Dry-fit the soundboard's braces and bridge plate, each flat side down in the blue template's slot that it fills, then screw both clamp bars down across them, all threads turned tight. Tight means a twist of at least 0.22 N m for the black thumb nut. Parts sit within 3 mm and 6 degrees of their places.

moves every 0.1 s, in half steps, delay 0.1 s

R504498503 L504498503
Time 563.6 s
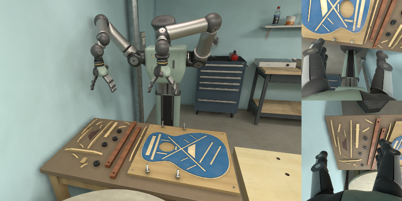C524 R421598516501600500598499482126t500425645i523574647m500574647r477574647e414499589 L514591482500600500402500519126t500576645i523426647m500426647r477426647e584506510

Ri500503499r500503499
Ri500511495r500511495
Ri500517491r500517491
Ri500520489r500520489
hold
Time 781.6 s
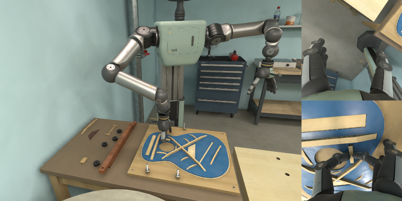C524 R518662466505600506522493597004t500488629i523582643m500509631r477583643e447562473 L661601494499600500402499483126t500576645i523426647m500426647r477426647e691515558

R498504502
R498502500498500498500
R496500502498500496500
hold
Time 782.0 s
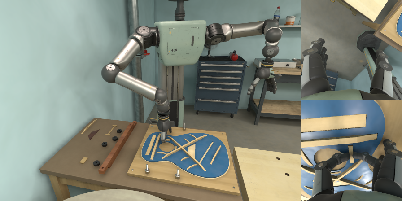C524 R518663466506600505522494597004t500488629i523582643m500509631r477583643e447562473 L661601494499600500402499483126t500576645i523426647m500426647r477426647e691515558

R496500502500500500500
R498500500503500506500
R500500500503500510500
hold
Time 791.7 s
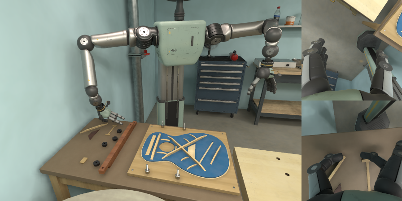C524 R424665525522590536596487473039t500470629i523602629m500528631r477602630e403528524 L660601494500600500402500483126t500576645i523426647m500426647r477426647e691515558

hold
hold
R498488502t500504500m500496500
R494476501t500508500m500493500
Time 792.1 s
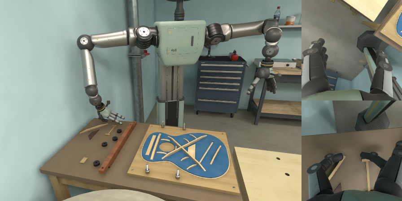C524 R424665525522590537596487473039t500470629i523602629m500528631r477602630e403528524 L660601494500600500402500483126t500576645i523426647m500426647r477426647e691515558

R485470494496506500500t500511500m500490500
R478472489492514501500t500511500m500489500
R470478486488522503500m500495500e494472535
R466486484485528506500t500500501m500499499
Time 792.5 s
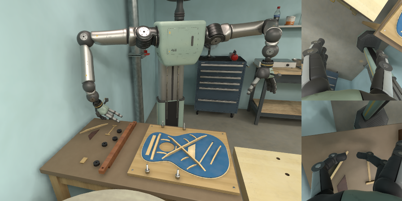C524 R420659523524592532594487467019t500480629i523602629m500517631r477602630e402523528 L660601494500600500402500483126t500576645i523426647m500426647r477426647e691515558

R464492482483532508500t500500498i500498502m500492496r500499501
R464496484483532508500t500497500i500500499m500498500r500501499
R464500482483532508500t500501500
R464504482483532510500t500502499m500498500r500501499
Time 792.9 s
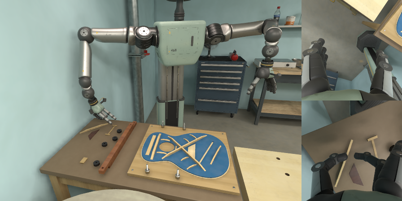C524 R412658518524596515584487448014t500481629i523601630m500513629r477602630e402518535 L660601494500600500402500483126t500576645i523426647m500426647r477426647e691515558

R464506482485532512500t500510495i500499500m500487493r500498502
R466508484485532512500t500503500i500504497m500501500r500501499
R470510484485530512500i500502498
R472510487489528511500i500502498
